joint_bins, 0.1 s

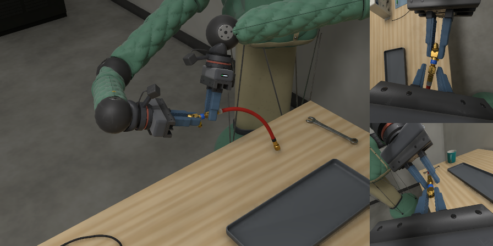R joints 50 47 -28 80 -50 101 -72, 805 -375 988, -27 91 -32, 96 29 1, 15. L joints 103 0 -99 86 -104 68 13, 793 -332 989, 44 -21 -87, -89 -25 -39, 27. Torso joints 573. Camera 1721 -398 1663, -80 0 -60, 4 100 -5

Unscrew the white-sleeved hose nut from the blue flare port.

128 128 128 128 128 128 128 0 134 123 116 135 99 134 144 63 128
